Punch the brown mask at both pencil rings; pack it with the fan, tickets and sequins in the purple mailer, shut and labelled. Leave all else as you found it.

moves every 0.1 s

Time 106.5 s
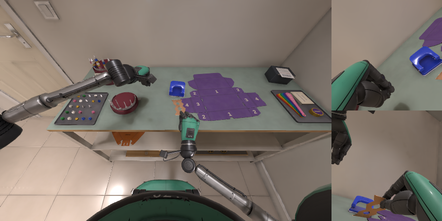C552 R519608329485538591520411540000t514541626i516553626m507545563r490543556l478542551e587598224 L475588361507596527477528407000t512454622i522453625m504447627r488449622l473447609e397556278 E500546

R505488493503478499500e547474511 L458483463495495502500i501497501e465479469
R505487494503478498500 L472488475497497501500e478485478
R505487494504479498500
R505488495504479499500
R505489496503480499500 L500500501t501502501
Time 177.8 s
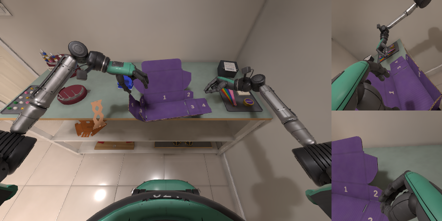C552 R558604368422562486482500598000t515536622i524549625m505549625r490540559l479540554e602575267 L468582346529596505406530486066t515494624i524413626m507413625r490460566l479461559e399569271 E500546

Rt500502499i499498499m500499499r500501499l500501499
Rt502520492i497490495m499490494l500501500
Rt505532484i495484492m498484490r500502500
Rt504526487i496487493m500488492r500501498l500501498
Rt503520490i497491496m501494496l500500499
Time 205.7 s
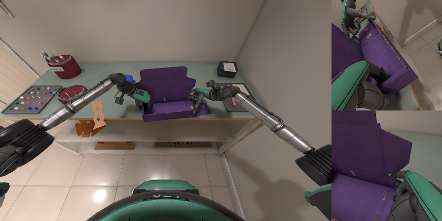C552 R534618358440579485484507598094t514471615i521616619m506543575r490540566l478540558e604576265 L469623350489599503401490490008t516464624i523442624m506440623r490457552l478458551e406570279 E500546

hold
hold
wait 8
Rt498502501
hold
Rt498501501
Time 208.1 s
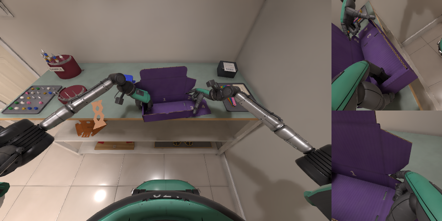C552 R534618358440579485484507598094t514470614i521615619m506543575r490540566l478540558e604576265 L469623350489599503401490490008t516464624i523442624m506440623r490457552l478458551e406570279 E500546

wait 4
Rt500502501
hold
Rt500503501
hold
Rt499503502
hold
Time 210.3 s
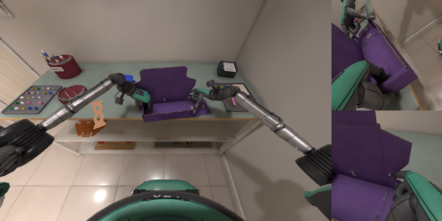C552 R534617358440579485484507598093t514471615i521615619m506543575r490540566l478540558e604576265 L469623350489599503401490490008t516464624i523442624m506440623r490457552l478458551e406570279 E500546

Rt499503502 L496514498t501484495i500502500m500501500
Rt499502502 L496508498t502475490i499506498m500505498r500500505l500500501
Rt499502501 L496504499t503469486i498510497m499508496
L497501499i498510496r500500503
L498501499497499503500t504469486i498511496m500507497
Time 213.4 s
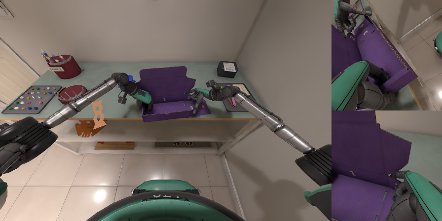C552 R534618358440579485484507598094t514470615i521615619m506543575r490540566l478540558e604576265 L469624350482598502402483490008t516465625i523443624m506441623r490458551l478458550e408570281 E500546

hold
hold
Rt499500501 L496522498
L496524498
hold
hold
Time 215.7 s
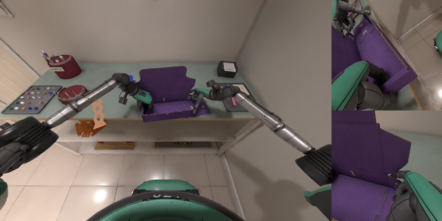C552 R534617358440579485484507598093t514472615i521615619m506543575r490540566l478540558e604576265 L469624350482598502402482490008t516466626i523444624m506441623r490458550l478458550e408570281 E500546

hold
Rt499502501
hold
Rt499501501
hold
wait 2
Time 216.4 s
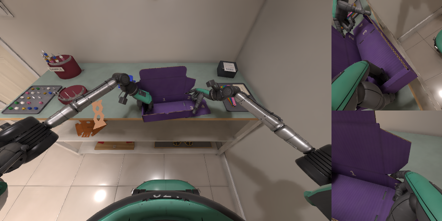C552 R534617358440579485484507598091t514473617i521615619m506543575r490540566l478540558e604576265 L469624350482598502402482490008t516466626i523444624m506441623r490458550l478458550e408570281 E500546

hold
hold
Ri499497502
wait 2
Rt500500499
Ri499497501
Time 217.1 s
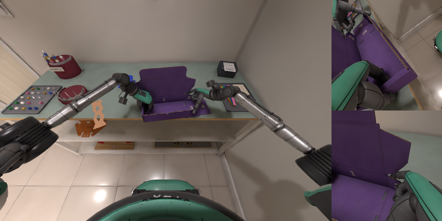C552 R534617358440579485484507598092t514473616i521616619m506543575r490540566l478540558e604576265 L469624350482598502402482490008t516466626i523444624m506441623r490458550l478458550e408570281 E500546

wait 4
Rt500502502
hold
Rt500502502
hold
hold
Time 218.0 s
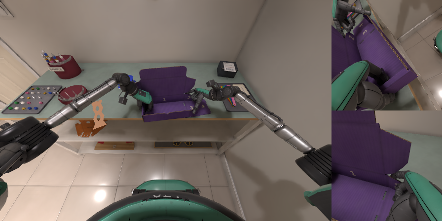C552 R534617358440579485484507598092t514473616i521615619m506543575r490540566l478540558e604576265 L469624350482598502402482490008t516466626i523444624m506441623r490458550l478458550e408570281 E500546

hold
hold
Ri500497501
Rt500500499
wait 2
R499502501t499502501
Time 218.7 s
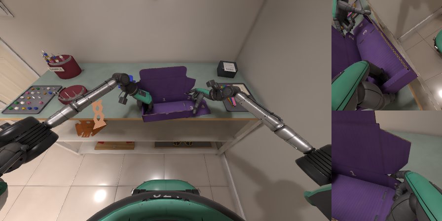C552 R534617358440579485484507598093t515471614i521615619m506543575r490540566l478540558e604576265 L469624350482598502402482490008t516466626i523444624m506441623r490458550l478458550e408570281 E500546

R499502500
R499502499
hold
R499503501
Ri499497502
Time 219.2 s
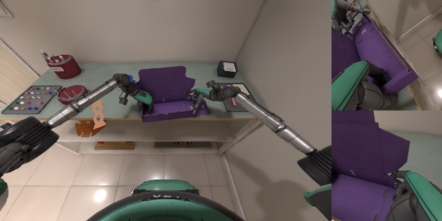C552 R534617357440579485484507598093t515472615i522616619m506543575r490540566l478540558e604576264 L469625350481598502402481491011t516469626i523444623m506441623r490458551l478458550e409570281 E500546

hold
R500502501t498501501
hold
Rt497501500 Lt500478493
R499501502 L499502502500500500500
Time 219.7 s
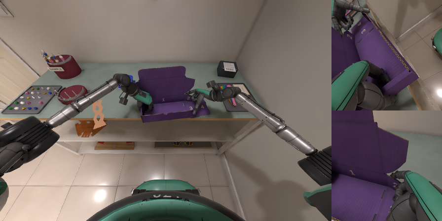C552 R534617356440579485484507598093t515472615i522616619m506543575r490540566l478540558e604576263 L469626349480598501402480491012t516470626i523445623m506441623r490457553l478458551e409570281 E500546

hold
hold
hold
hold
hold
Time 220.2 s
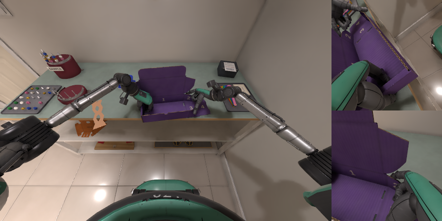C552 R534617356440579485484507598093t513471615i521615619m506543575r490540566l478540558e605576263 L469625349478598502403479492010t516468626i523445623m506441623r490456555l478458551e409569280 E500546

R500503500t500501501
R500504499t500500501i501498501
hold
hold
hold
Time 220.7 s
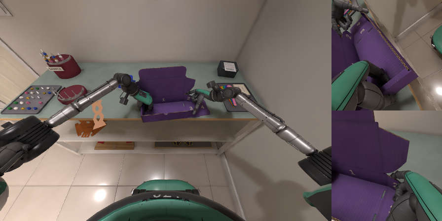C552 R535618356440579485484507598091t514474617i521616619m506543575r490540566l478540558e605576262 L469625349478598502403479492010t516468626i523445623m506441623r490456556l478458551e409569280 E500546

Rt499497498
Rt500497498
hold
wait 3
Rt500502501
hold
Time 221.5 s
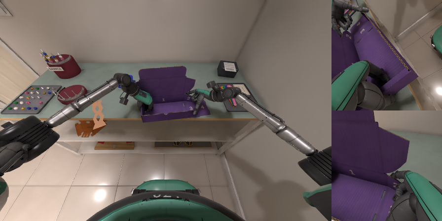C552 R535618356440579485484507598094t514470615i521616619m506543575r490540566l478540558e605576262 L469625349478598502403479492010t516469626i523445623m506441623r490456556l478458551e409569280 E500546

hold
hold
Rt499502501
hold
hold
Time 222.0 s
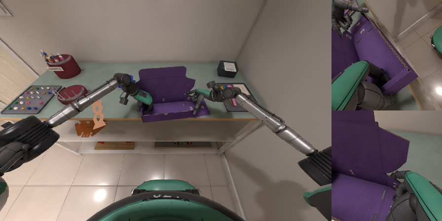C552 R535618356440579485484507598094t514471615i521616619m506543575r490540566l478540558e605576262 L469625349478598502403479492010t516469626i523445623m506441623r490456556l478458551e409569280 E500546

Rt499502501
hold
hold
hold
Rt500502501
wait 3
Rt499502501
hold
hold
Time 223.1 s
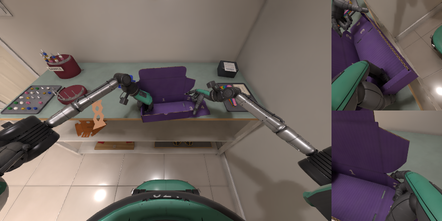C552 R535618356440579485484507598093t514472615i521616619m506543575r490540566l478540558e605576262 L469625349478598502403479492010t516469626i523445623m506441623r490456556l478458551e409569280 E500546

Rt499501501 L500500500
Lt500484495i500497501m500498501r500501501l500501501
Rt499500500 L500499501t499496498i501491502m500494502r500501504l501501503
Lt499505498i501487502m500490502r500505507l501502507
L500499500t499507499i501487502r500503506l501501505
L500499500t499507499i501488502m500495501r500501505
Lt499504499i501490501r500501504l500500502
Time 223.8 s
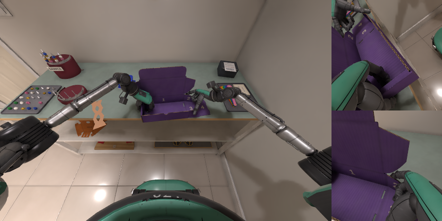C552 R535618356440579485484507598094t514471615i521616619m506543575r490540566l478540558e605576262 L469625349480598502402480492026t515474625i523435625m506432625r490459562l479460557e409569280 E500546

Rt499502501 L500499500t500501500r500500503
Ri501498501 L500495500i500493501r500500502l500500502
L499490500499500499500r500500501
L498486500499499493500t500499500i500501500
L497487500499498487500i500504500
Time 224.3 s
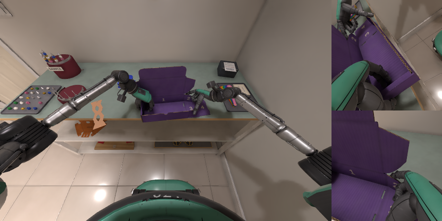C552 R534618356440579485484507598094t514471615i522616619m506543575r490540566l478540558e605576262 L469621349484599501402484491033t515476624i524426626m506431625r490460566l478460559e408569279 E500546

L496491500499498483500i500504500
Ri500498501 L496496500499498482500i500503500
L497499500499498488500
L499500500500499495500
Ri499498501
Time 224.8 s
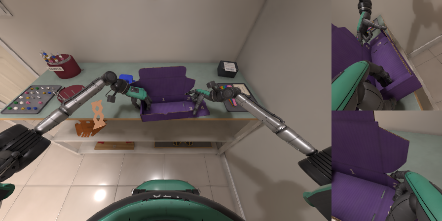C552 R535618356440579485484507598093t514471615i522616619m506543575r490540566l478540558e605576262 L469619349507600500401507489030t515476624i524431626m506431625r490460566l478460559e404572275 E500546

hold
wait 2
Ri500499500
Rt499501500
L499501499t500495500i500506500m500505500
L496503496500502502500
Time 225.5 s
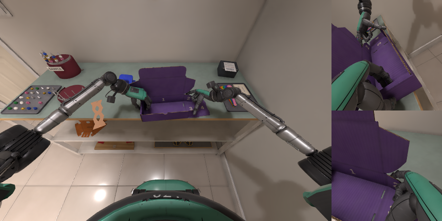C552 R534618356440579485484507598094t515471614i521616619m506543575r490540566l478540558e605576262 L468619349507600500401507489025t515473624i524434626m506433625r490460566l478460559e404572274 E500546

Rt498501501i500498501 L495504494500503502500i500507500m500505500
Ri500497501 L497503496t500496500i500507500m500505500
Ri500497502 L500503499t500496500i500507500m500505500
L500504500t500496500i500507499m500505500
L500504500t500496500i500507499m500505500
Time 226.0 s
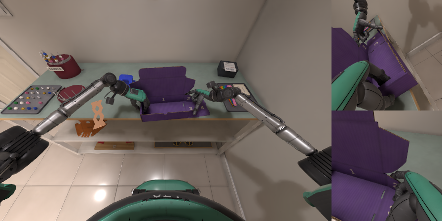C552 R534618356440579485484507598094t514471615i521616619m506543575r490540566l478540558e605576263 L467620347506600501401506491010t515468624i524444626m506441625r490460565l478460559e403572274 E500546

Ri500497501 L499504500t500496500i500506500m500505500
L499505500t500501500i499500500m500505500
Lt500501500i499500499m500506500
Lt500495499i499506498m500501499
Rt499502501 Lt501487497i499509498m500503498r500499500l501500499
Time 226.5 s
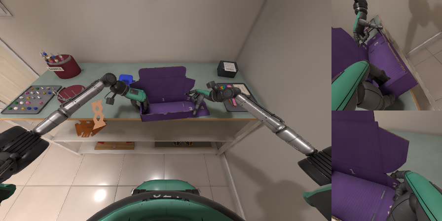C552 R534618356440579485484507598093t514471615i522614619m506543575r490540566l478540558e605576263 L467620348506600501401506491007t515468625i524445626m506446626r490460564l478460559e403572274 E500546

Lt501481494i498511497m499506496r500500497l501500497
Ri499498501 Lt502480493i497511496m499507496r500500497
Lm499507496r500500497
L499505499r500500497l500500498
L499507499i497511496l500500498
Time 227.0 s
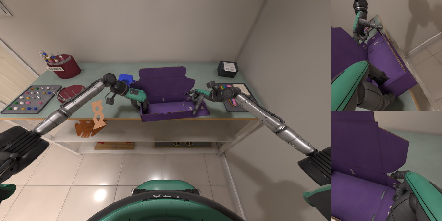C552 R534618356440579485484507598093t514471615i521615619m506543575r490540566l478540558e605576263 L467620348506600501401506491004t515465624i525447626m506446625r490459560l479460555e404572274 E500546

Rt499502501i500498501 L499510499r500499497l500499498
L498513499
L498516499m500507497r500499498l500499498
L498519499
L497521499r499499498l500499498
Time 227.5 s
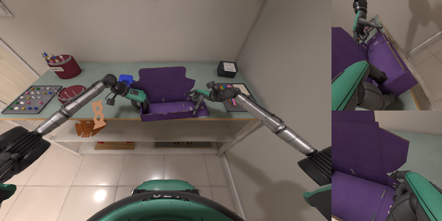C552 R534618356440579485484507598092t514472616i521615619m506543575r490540566l478540558e604576263 L467621348506600502401506491004t515466624i525447626m506447624r490458557l478459553e404572274 E500546

L496523499
L496524498
hold
hold
hold
L496518498
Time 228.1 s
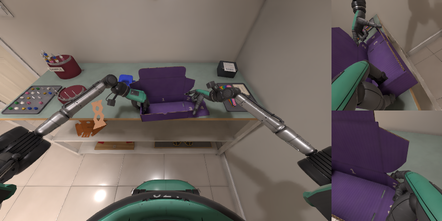C552 R534618356440579485484507598092t514472616i521615619m506543575r490540566l478540558e604576264 L467622349505600503400505492004t516467625i525448626m506448624r490456555l478458551e404573275 E500546

L496513498
L496512498
R499501501
Rt499501500i500498501
hold
Rt500501500
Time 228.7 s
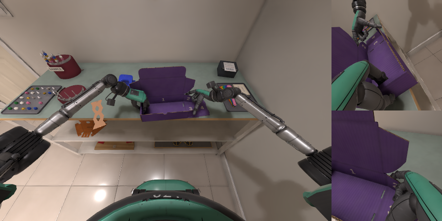C552 R534618356440579485484507598092t514472615i521615619m506543575r490540566l478540558e604576263 L467622348505600502400505492004t516467625i525448626m506448624r489456555l478458551e404572274 E500546

Rt500501500 L497511499t501482495m499505498
L498506499t501485496i497508497m499504499
L498502499t500486496i497507497m500503499
Rt499501501 Lt501487496
Lt501488497
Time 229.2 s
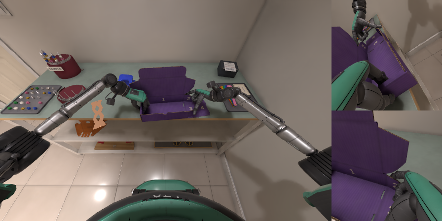C552 R534618356440579485484507598093t515471614i521615620m506543575r490540566l478540558e605576262 L468621347505600501400505492005t515467625i524447626m506447625r490457555l478458551e404572274 E500546

L499506499t501489497i498507498
L499510499m499503499
L499514499i499506498
Rt499502501 L498517499m500502499r500500501
L498521499t500489497
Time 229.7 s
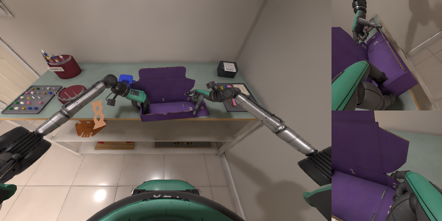C552 R534618356440579485484507598093t514472615i521615619m506543575r490540566l478540558e604576263 L468622349506600502401506492005t516468625i524448626m506448624r490457554l478458551e404573274 E500546

L498524499
Rt499501501i501498501 Lr500501503
hold
hold
Rt499500500i500498501
hold
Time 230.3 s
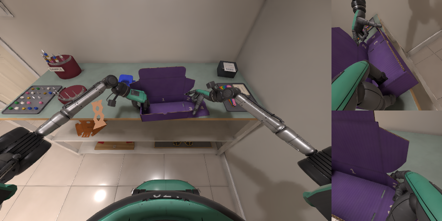C552 R534618356440579485484507598092t514472616i522615619m506543575r490540566l478540558e604576264 L468622349505600504400505492006t516469625i524449626m506448624r490457553l478458551e404573275 E500546

L497524498
L497525498
L497526498
Rt499500499
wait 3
L496517498
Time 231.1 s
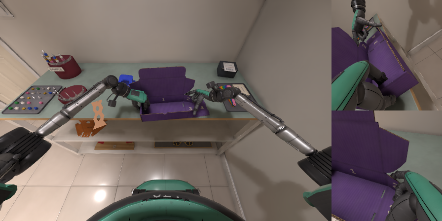C552 R534618356440579485484507598094t514471614i521616619m506543575r490540566l478540558e604576264 L468622349505600505400505492006t516470625i524449626m506449624r490457553l478458551e404573275 E500546

Ri500498501 L496510498e500498501
Rt499501501 L497509498e500498501
Le501501500
Ri500499500
Rt499502501
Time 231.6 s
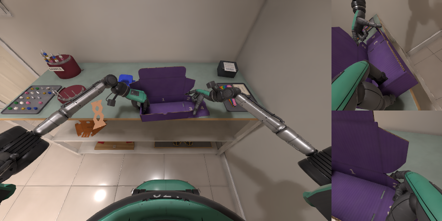C552 R534618356440579485484507598093t514471615i521615619m506543575r490540566l478540558e605576263 L468622348505600503400505492006t515469625i524449626m506448624r490457554l478458551e403572274 E500546

hold
Rt499501501 L498508499t500492498i499503499m500501500r500500502
L498505499t500498500i500501500m500501500r500500501
L498502499t500501500i500499500m500499500
Rt499500500i500498501 L498501499t500501500i500499500m500498500
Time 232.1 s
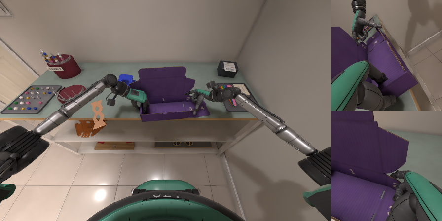C552 R534618356440579485484507598093t514472616i522615619m506543575r490540566l478540558e605576262 L468622348505600502400505492008t515470626i525447626m507447625r490457554l478458551e403572274 E500546

L498500499t500502500i500498500
Lt500502500i501494501m500497500
L499499500t500505499i501489499m500492500r500501502l500501501
L500496500t500505499i500487497m500490500r500501504l500502504
Rt499501500 L500494500t500502499i499489498r500502507l500501503
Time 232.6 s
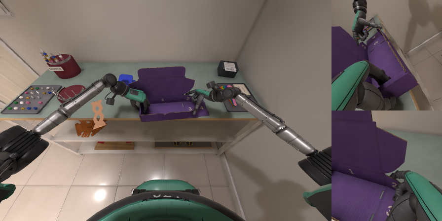C552 R534618356440579485484507598092t514471616i522614620m506543575r490540566l478540558e605576262 L467621347505600500401505491020t515475625i524440625m507439625r490458557l478459553e403571274 E500546

L501493500t500498500i499494500r500501505l501502503
L500494500t500496500m500498501l501502503
Rt500502501i499499501 L500496500r500500502l501501503
Lr500500502
Lr500500502l501500502
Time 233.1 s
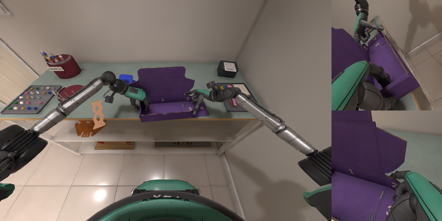C552 R534618356440579485484507598093t514471615i521614620m506543575r490540566l478540558e605576262 L467618347505600500401505491023t515472625i523434625m507434626r490459563l479461558e403571274 E500546

Lr500500502
Rt500499500i500499501 Lr500500502l500500501
Rt500497499i501502499 Ll500499501
Lr500501501
Rt499498499i500502499
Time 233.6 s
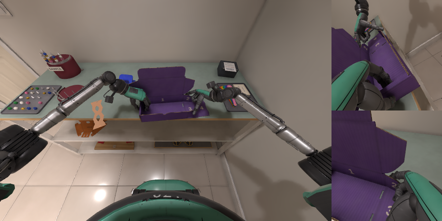C552 R534618356440579485484507598092t515473617i522616619m506543575r490540566l478540558e605576262 L467618347505600500401505491023t515472625i523434625m507434626r490459565l479461559e403571274 E500546

Rt498497498i500502499
Rt497497498
Rt497497498i499502499
Rt497497497
Ri499502499 Lt500498499
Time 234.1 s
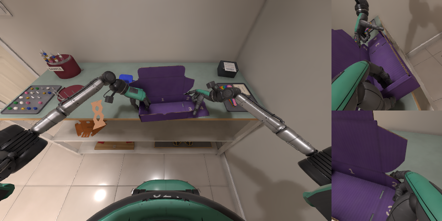C552 R534618356440579485484507598095t513472616i522620617m506543575r490540566l478540558e605576262 L467618347505600500401505491024t515473625i524434625m507434626r490460566l479461560e403571274 E500546

Li500501500m499501499
hold
hold
Lt500498500m500501500
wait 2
R500500499 Lt500497500
hold
R500501499 Li501501500m501501500
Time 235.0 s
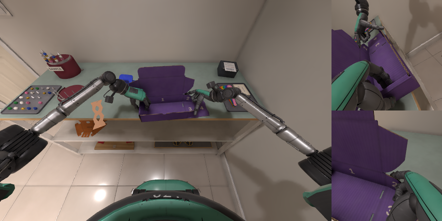C552 R534618356440579485484507598096t511468612i521622616m506543575r490540566l478540558e605576262 L467618347505600500401505491023t515472625i524434625m506434625r490460566l479461560e403571274 E500546

Lt500497499
hold
Lt501493498i499503499m500503499
L498501499t501483495i498508497m499507497r500499498l500500498
L497502499t502474491i498513496m499512495r500500497
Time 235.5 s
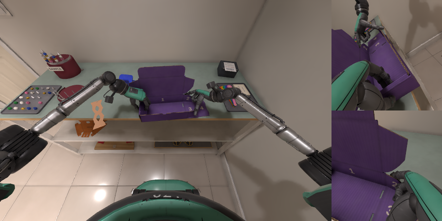C552 R534618355440579485484507598096t511468612i521622616m506543575r490540566l478540558e605576262 L467619347505600500401505491018t515469624i524437625m507436625r490460565l479461559e403571274 E500546

L498502500t503473490i498513496m499512495r500500497l501500497
Rt502500500 L500502500t503480492r500500497
R499500500t504501501 Li498509497m499508497r500500497l501499498
L501501500i499510497m500509497r500500497l500500498
Ri501500500 Lt502482493r500500497l500500498
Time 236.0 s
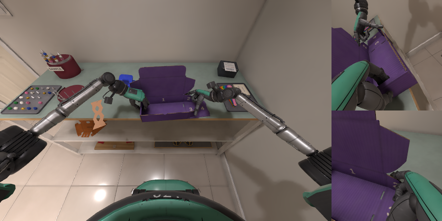C552 R535618355441579484484507598096t512467611i521622616m506543575r490540566l478540558e605576262 L466619347505600500401505491004t515461622i523442624m506442623r490460561l479460555e403571273 E500546

Rt503502502 Lt502481492i499511496m500510496l500500498
L500502500r500499497l500499498
Rt503502502
Rt502502502i500501499
Rt501502502 Li498510496r499499499l500499498
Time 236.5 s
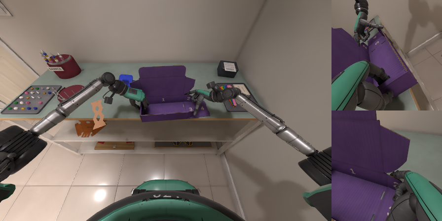C552 R534618355440579484484507598096t514468613i522623616m506543575r490540566l478540558e605576262 L466619347506600500401506491004t515461622i524442624m507442623r490459557l479459552e403571274 E500546

Rt501503502
hold
L500503500t501484494i498508497m499507497r500498499
Rt500501501 L500507500t501488496i499507498m499506498
L500511500t501490497i499506498m499505498
L500514500t501491497i499505498m500504498
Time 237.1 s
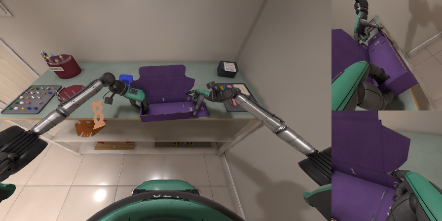C552 R534618356440579485484507598096t514471615i522624615m506543575r490540566l478540558e605576263 L466620348506600501401506491004t515462622i523442624m506442624r490457556l478459551e403571274 E500546

Rt500498499 L500515500t500492498i499504499m500503499
L499515499t502490497i499503499m500502499
Rt500497498i500501500 L499517499
L498518499t501490497
Rt500497498 L498519499i500502500m500501500
